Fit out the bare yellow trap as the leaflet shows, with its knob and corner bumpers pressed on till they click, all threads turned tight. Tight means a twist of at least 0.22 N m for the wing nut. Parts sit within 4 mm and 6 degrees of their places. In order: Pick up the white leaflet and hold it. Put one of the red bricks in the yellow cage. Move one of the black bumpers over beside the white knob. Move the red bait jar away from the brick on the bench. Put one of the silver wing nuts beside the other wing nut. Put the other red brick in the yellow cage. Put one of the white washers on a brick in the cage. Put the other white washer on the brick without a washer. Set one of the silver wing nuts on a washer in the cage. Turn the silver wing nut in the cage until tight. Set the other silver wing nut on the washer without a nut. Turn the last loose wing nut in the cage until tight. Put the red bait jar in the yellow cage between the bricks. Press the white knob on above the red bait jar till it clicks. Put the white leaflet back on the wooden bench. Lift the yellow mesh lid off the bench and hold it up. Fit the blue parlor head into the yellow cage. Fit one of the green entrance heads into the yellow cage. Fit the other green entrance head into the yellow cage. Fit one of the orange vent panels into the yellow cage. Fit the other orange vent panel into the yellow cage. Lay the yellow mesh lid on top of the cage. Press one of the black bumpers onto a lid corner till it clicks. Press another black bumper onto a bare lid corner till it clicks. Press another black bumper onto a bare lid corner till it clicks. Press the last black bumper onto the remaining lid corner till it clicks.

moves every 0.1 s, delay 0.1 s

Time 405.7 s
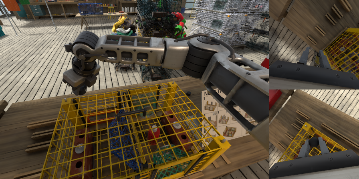C541 R442577338456587521544500590030e537532316 L388572266500600500573500569033e373533197 E487540

R473501503501489502500
R487501503
R497501502500499500500
hold
R500500501500500500500
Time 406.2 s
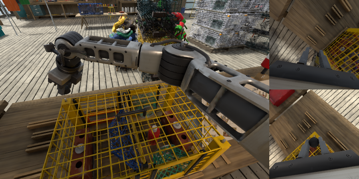C541 R429577339452587514527500596030e525534312 L388572266500600500573500569033e373533197 E487540

R500500500
hold
hold
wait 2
R495506502
R490513503
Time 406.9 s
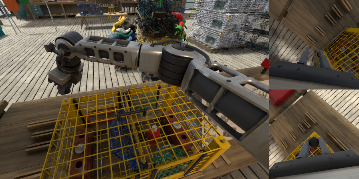C541 R428578339452587514527500596030e524535312 L388572266500600500573500569033e373533197 E487540

R487518502
R487518503500500500500
R490516503
R494512501
R498507501500500500500
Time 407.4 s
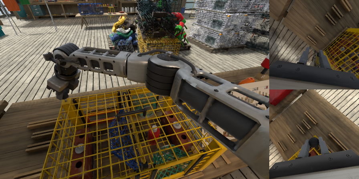C541 R422586340452587513527500596030e517539308 L388572266500600500573500569033e373533197 E487540

hold
hold
R499499499
hold
R500502500
R500505500
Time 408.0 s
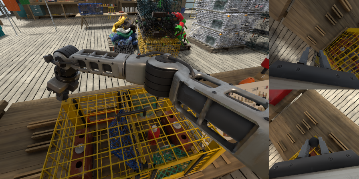C541 R422587340452587513527500596030e516539307 L388572266500600500573500569033e373533197 E487540

R500506500
R500505500
R500503500
hold
hold
